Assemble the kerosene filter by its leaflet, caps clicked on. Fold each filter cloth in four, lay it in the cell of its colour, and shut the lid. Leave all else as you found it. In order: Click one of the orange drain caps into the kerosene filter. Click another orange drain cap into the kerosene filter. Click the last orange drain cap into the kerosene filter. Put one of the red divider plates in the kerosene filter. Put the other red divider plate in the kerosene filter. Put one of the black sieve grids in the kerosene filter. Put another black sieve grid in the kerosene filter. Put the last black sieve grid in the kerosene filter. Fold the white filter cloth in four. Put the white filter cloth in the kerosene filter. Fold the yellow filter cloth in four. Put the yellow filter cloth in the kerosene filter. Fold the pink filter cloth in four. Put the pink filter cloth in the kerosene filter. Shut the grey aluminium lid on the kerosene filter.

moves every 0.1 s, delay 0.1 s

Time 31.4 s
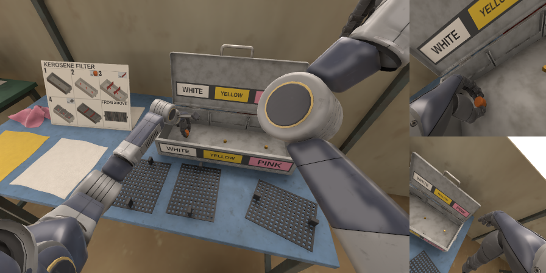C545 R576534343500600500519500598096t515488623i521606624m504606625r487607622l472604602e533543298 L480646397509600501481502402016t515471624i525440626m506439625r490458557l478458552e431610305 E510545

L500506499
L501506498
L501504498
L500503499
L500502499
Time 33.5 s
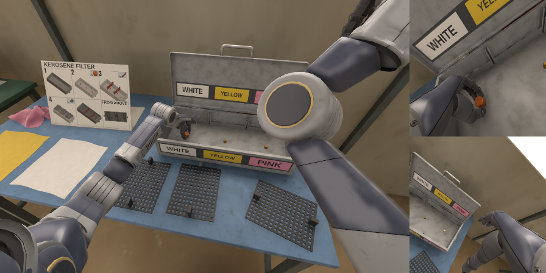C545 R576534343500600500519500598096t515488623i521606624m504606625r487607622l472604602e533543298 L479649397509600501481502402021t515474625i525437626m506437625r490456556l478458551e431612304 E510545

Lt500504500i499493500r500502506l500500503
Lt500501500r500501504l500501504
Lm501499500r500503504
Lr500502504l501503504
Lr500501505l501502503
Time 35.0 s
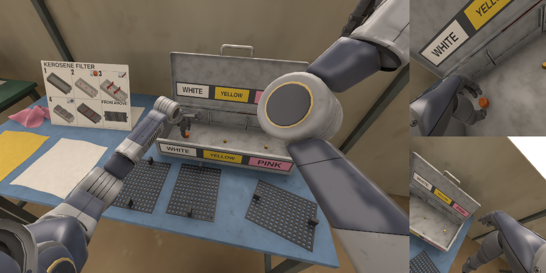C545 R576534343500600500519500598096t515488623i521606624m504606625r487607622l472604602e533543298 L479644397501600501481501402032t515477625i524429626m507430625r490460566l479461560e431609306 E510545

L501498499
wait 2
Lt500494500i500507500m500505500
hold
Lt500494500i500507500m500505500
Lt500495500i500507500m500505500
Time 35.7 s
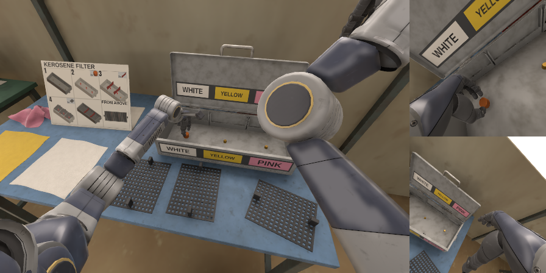C545 R576534343500600500519500598096t515488623i521606624m504606625r487607622l472604602e533543298 L480643397500600500481500402022t515472625i524435626m507434625r490460566l479461560e432609306 E510545

Lt500495500i500507500m500505500
Lt500495500i500507499m500505500
Lt500495500i500507499m500505500
Lt500495500i500506500m500505500
Lt500495500i500505500m500505500
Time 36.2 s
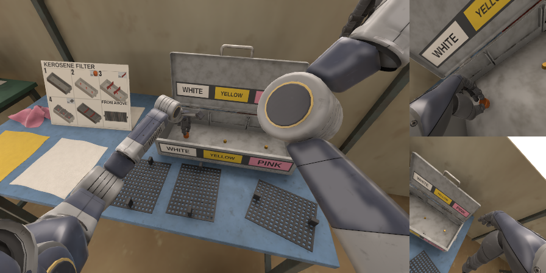C545 R576534343500600500519500598096t515488623i521606624m504606625r487607622l472604602e533543298 L480643397500600500481500402006t515465625i524446625m507442625r490460566l479461560e432609306 E510545

Lt500494500m500505500
Lt500494500m500505500
Lt500496498i499502499m500502499
Lt501492497i498504499m499504498r500500498l500499499
Lt501487495i498506498m499506497r500500497l501500497
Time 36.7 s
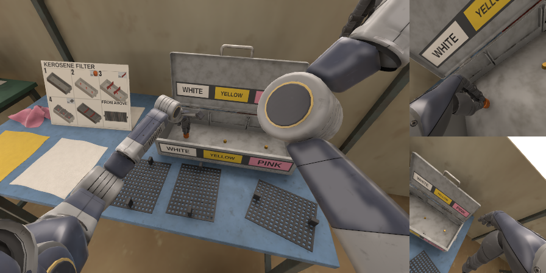C545 R576534343500600500519500598096t515488623i521606624m504606625r487607622l472604602e533543298 L480643397500600500481500402000t515459624i524450625m507448625r490460566l479461559e432609306 E510545

Lt501495499i499503499m500502500l501499497
Lt501497499i500502499r500500497
Lr500500497l500500498
L500500499m500501499r500499498l500500498
L501502500
L501503500
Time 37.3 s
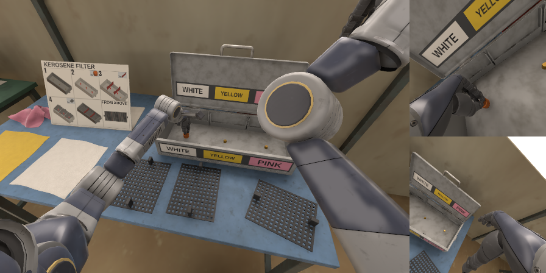C545 R576534343500600500519500598096t515488623i521606624m504606625r487607622l472604602e533543298 L480643397500600500481500402000t515458624i524450625m506448625r490460561l479460555e432609306 E510545

L500503500e499497502
L500504499
L500504499
L500506498t501494498i499503499m500502499
L500508499t501489496i498505498m499505498r499500499
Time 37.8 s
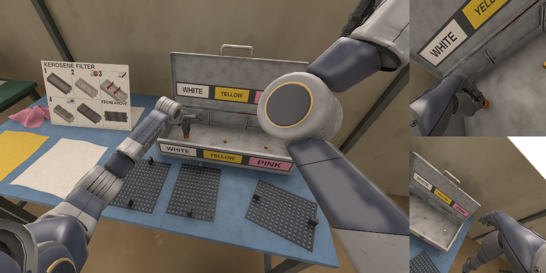C545 R576534343500600500519500598096t515488623i521606624m504606625r487607622l472604602e533543298 L480645397500600501481501402000t515458624i524450625m506448625r490459561l479460555e431608307 E510545

L500510499t502487495i498507497m499506497r499499498l500499498
L499512498r500499497
L499514498l500499498
L499515499r500499498l500499498
Li498505498
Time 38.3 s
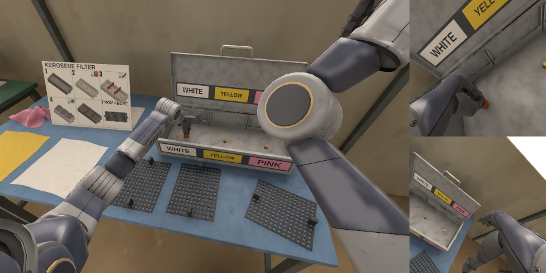C545 R576534344500600500519500598096t515488623i521606624m504606625r487607622l472604602e533543300 L480645398501600502480502402000t515457624i524451625m506450624r490458558l478459553e432609308 E510545

L499516498r499499498
hold
hold
L498514499
L498512499
L498508498
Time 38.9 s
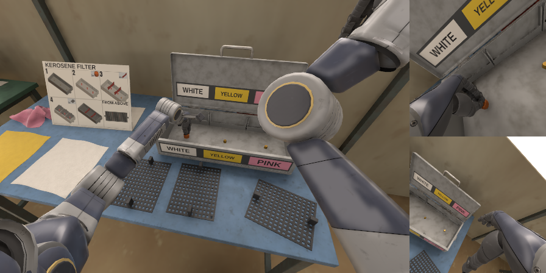C545 R576534344500600500519500598096t515488623i521606624m504606625r487607622l472604602e533544300 L480645399501600502480502402000t514457623i524451625m506450624r489457556l478458551e432609308 E510545

L498504498
L499499498
L499495498
L499493498
L500493498
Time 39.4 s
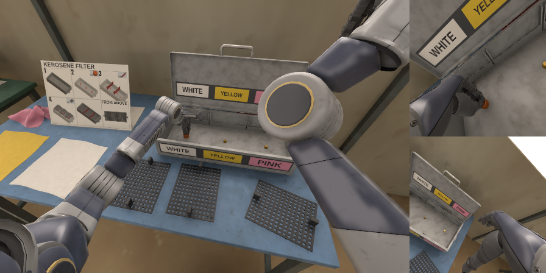C545 R576534343500600499519500598096t515488623i521606624m504606625r487607622l472604602e533543298 L480645397500600500481500402000t515456623i524451625m506450624r489457556l478458551e431608306 E510545

L500496498
hold
hold
hold
Lt502491496i498504498m500502498r500500501
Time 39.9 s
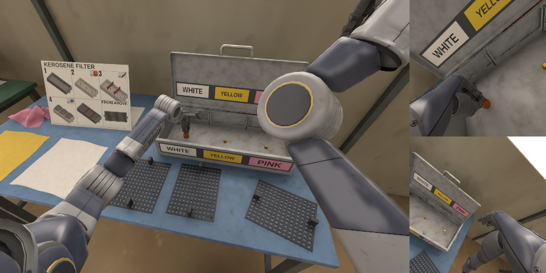C545 R576534343500600500519500598096t515488623i521606624m504606625r487607622l472604602e533543298 L479643397500600500481500402000t515456623i524451625m506450624r489457556l478458551e431608307 E510545

Lt501503499i500493500m501493500r501502503l501501503
Lt500516501i501484501m500484501r500501505l501503505
Lt500521502i501482501m500483502r500501505l500502504
Li500486500m500487501
Lt500508500r500500502l500500502
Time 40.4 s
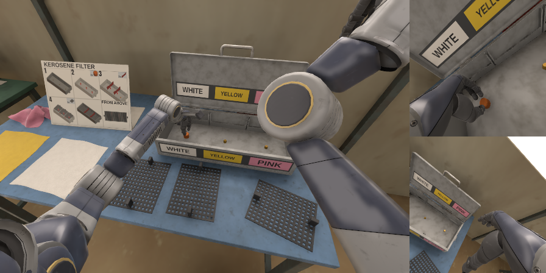C545 R576534343500600500519500598096t515488623i521606624m504606625r487607622l472604602e533543298 L480643397500600500481500402023t515472624i524434626m506433626r490459561l478461556e431608307 E510545

Lr500500502
Lr500500502l501500502
Lr500500502l501500502
Lr500500502
Ll500500501
Lr500501501l500500501
Lr500501501
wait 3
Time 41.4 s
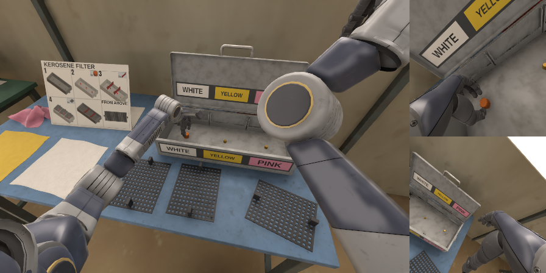C545 R576534343500600500519500598096t515488623i521606624m504606625r487607622l472604602e533543298 L480643397500600500481500402032t515477624i524430625m506429625r490460566l478461560e431608307 E510545

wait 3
L501500499
L501502499
L500504499
L500506499
L500507499
L500507499
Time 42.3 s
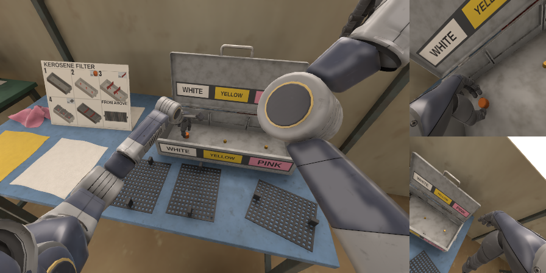C545 R576534343500600500519500598096t515488623i521606624m504606625r487607622l472604602e533543298 L480645397500600500481500402032t515477624i524430625m506429625r490460566l478461560e432609306 E510545

L500506499
L500505499
L500503499
hold
hold
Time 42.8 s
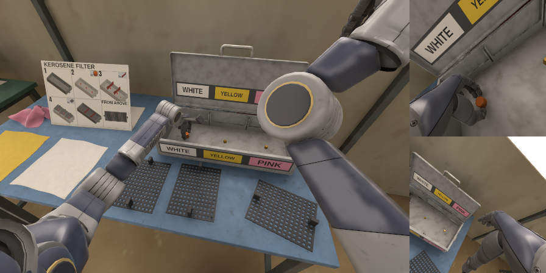C545 R576534343500600500519500598096t515488623i521606624m504606625r487607622l472604602e533543298 L480649397500600500481500402032t515477624i524430625m506429625r490460566l478461560e432610306 E510545

hold
Lt500496500i500505500m500505500
hold
Lt500496500i500505500m500505500
Lt500497500i500505500m500505500
Lt500497500i500505500m500505500
Lt500501500i499500500m500502500
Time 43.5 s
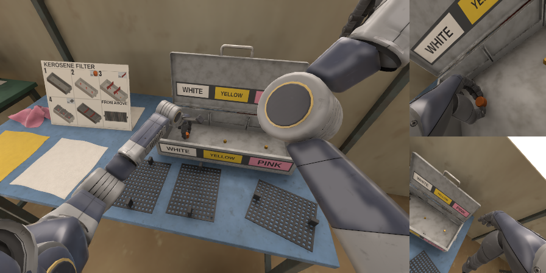C545 R576534343500600500519500598096t515488623i521606624m504606625r487607622l472604602e533543298 L480649397500600500481500402022t515473624i524435625m506435625r490460566l478461560e432610306 E510545

Lt500497499i499502499m500501499r500500499l500500499
Lt500496499r500500497l501500498
Lt500495499i500503499m500502499l501500497
Lm500503499r500500497
Ll500499498
Lr500499498
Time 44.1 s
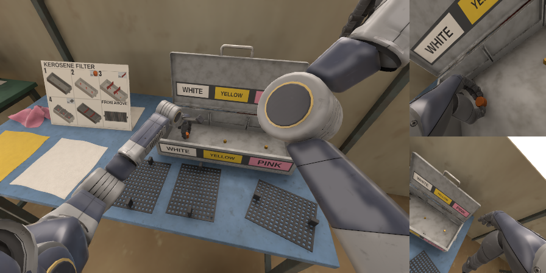C545 R576534343500600500519500598096t515488623i521606624m504606625r487607622l472604602e533543298 L480649397500600500481500402020t515472624i524436625m506436625r490460562l479461556e432610306 E510545

Ll500499499
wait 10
L500498499
L500497499
hold
L500496498
hold
hold
L501497499
hold
hold
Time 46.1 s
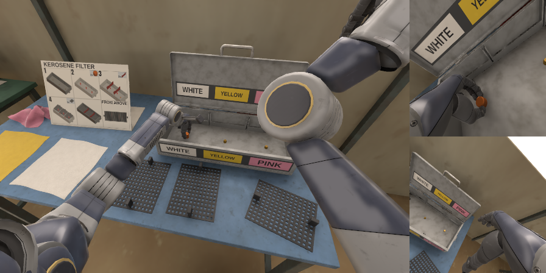C545 R576534343500600500519500598096t515488623i521606624m504606625r487607622l472604602e533543298 L480648397500600500481500402020t515472624i524436625m506436625r490459561l479460555e432610306 E510545

hold
L500498499t500498500i500502500m500501500
L500499498t500499500i500499500m500499500
Lt500501500i500498500m500498500
Lt500503500i500497500m500497500
L500496499t500504500i500496500m500496500
L500492499t500508500i500492500m500491500r500500501l500500501
L500484499t500506500r500500502l500501502
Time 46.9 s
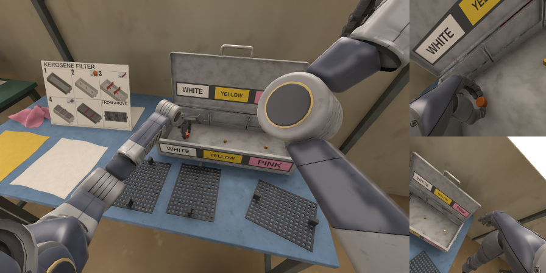C545 R576534343500600500519500598096t515488623i521606624m504606625r487607622l472604602e533543298 L479647397500600501481501402027t515475624i524433626m506433626r490459561l479460555e432610306 E510545

L500476499l500501503
L500467499r500500502e496486509
L500462498r500500502e496482511
L498460498r500500502l501500501
L495462498
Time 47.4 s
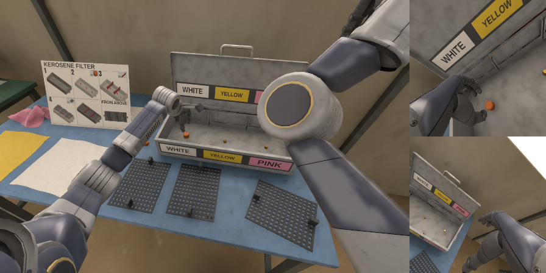C545 R576534343500600500519500598096t515488623i521606624m504606625r487607622l472604602e533543298 L479633397500600501481501402040t515481624i524426625m506425626r490459564l478461558e430604309 E510545

L487470496r500501501
L478480494
L468490492
L462496491
L459499490
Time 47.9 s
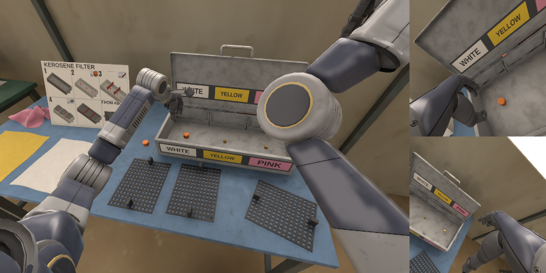C545 R576535343500600500519500598096t515488623i521606624m504606625r487607622l472604602e533543298 L470620395500600501481501402040t515481624i524426626m506425626r490460566l479461559e425601309 E510545

L459499490e479504487
L459500490
L459500490
L462501491
L466505491
